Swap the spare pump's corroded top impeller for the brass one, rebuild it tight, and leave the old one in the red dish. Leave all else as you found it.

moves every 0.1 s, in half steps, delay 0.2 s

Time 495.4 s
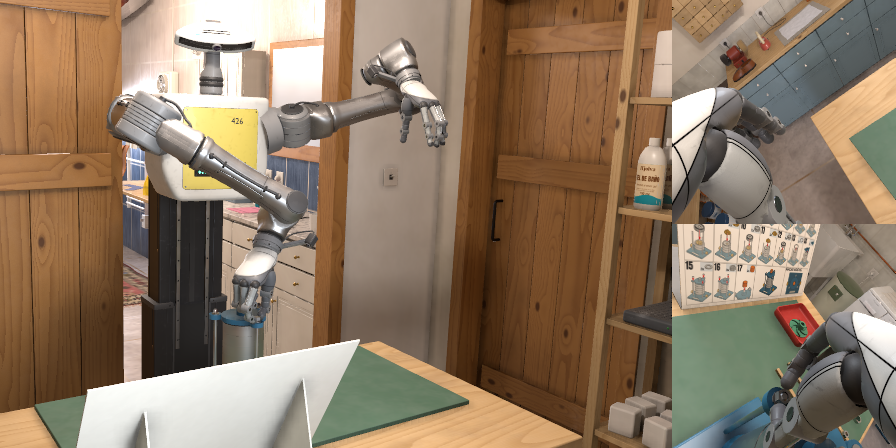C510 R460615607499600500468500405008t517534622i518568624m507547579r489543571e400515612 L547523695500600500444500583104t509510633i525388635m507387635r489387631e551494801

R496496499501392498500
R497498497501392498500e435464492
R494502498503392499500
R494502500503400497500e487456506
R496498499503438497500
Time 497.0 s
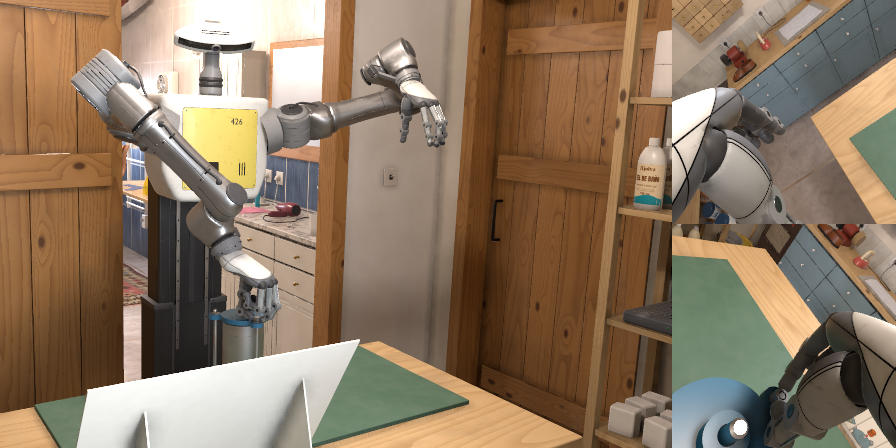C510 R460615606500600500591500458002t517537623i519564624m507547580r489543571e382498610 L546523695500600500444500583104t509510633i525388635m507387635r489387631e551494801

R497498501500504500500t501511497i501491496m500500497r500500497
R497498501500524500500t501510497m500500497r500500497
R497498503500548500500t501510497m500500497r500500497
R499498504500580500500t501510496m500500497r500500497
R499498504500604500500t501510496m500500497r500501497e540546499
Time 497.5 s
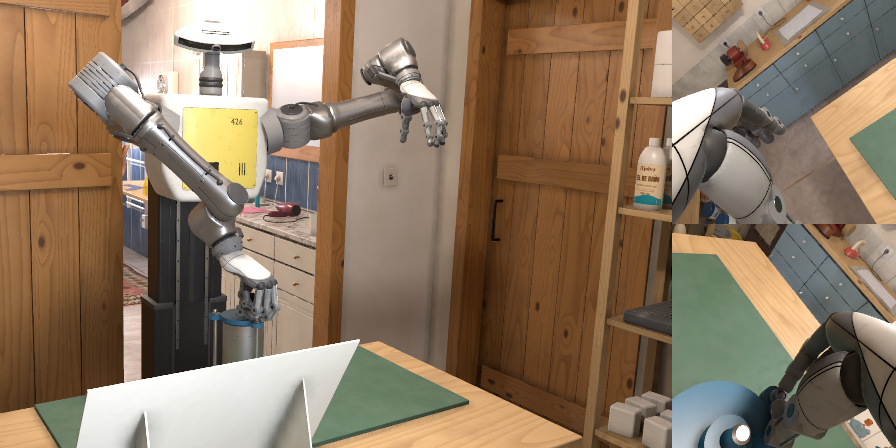C510 R459615606500600500585500448001t518538622i519562623m507547575r489543567e380500609 L546523695500600500444500583104t509510633i525388635m507387635r489387631e551494801

R500498506500614500500
R504498506497616501500t501510497m500500497r500501497
R504498506497618501500
R505498504499618502500t501510497i501494497m500501497r500501498
R505498504499616502500
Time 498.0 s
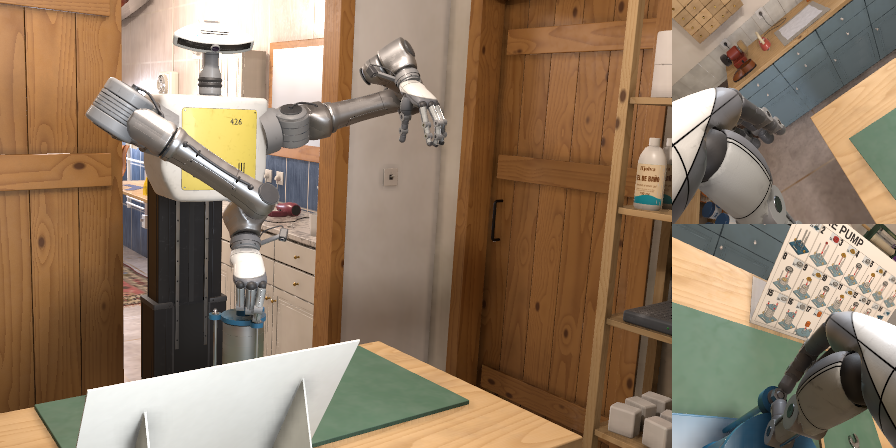C510 R459615607501600501509501400001t518538622i519561623m507547570r489544562e389511609 L546523695500600500444500583104t509510633i525388635m507387635r489387631e551495801

R506498502499616502500
R504498499499618502500t501511496r500502499
R505498498499618502500
R503500499499616502500
R500500500502616501500t501509497i502491496e533538520
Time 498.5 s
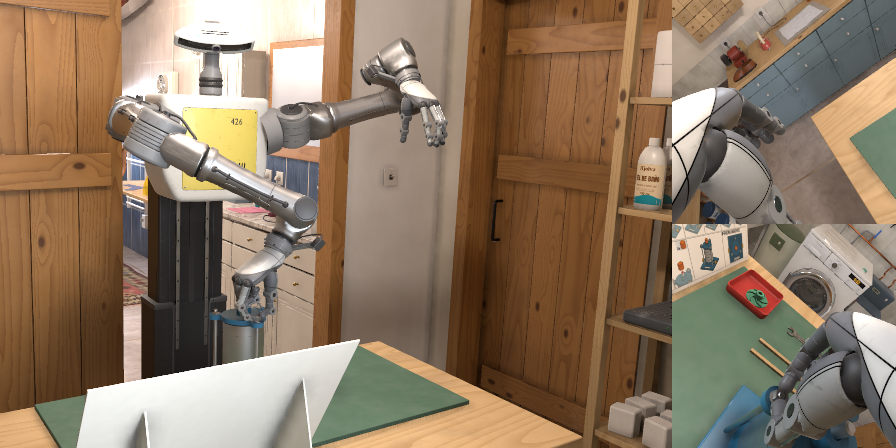C510 R460615608501600500418501443001t518538622i519563624m507548568r489546560e405524614 L547523695500600500444500583104t509510633i525388635m507387635r489387631e551495801

R498498499500616500500t500508497
R498498499500616500500t500507497
R498500499500616500500t500507497
R498500499501618498500t500507498
R498500499501616498500t500507498
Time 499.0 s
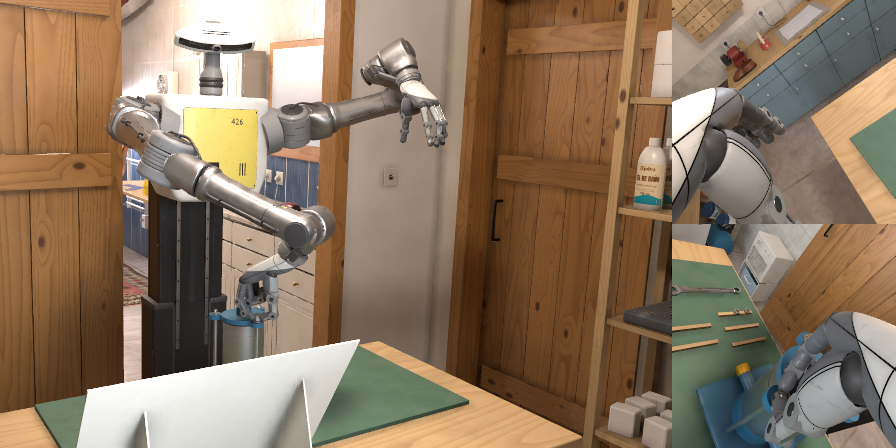C510 R460615607500600500409500542000t518540621i519564624m507548568r489547560e410535618 L546523695500600500444500583104t509510633i525388635m507387635r489387631e551495801

R498500499501616498500
R497500497501616498500
R496500499501618498500
R496500499501618498500
R497498497501618498500
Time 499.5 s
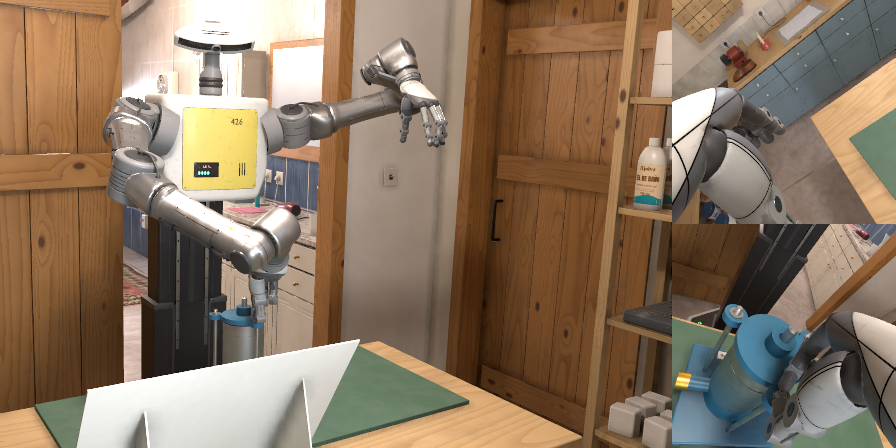C510 R460615607499600499491501600000t518540622i519564624m507548568r489547560e395544614 L546523695500600500444500583104t509510633i525388635m507387635r489387631e551495801

R497498497499618496500
R496498499499608496500
R496498499501570496500
R498498499501528496500
hold
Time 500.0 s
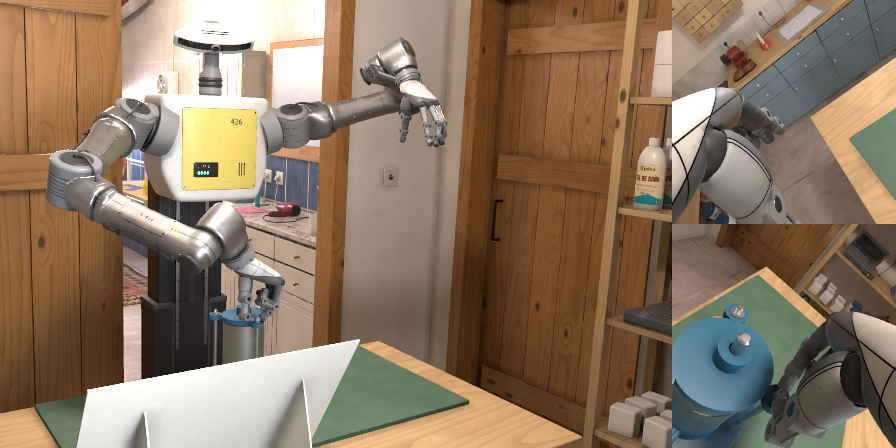C510 R460615607498600500579502562000t518540622i519564624m507548568r489547560e365547610 L546523695500600500444500583104t509510633i525388635m507387635r489387631e551495801

hold
R498498499501484498500t500506498i501492496
R498498499501464498500t500502499i500497499
R500500500500434500500t500499500i500501500
R500500500498408499500
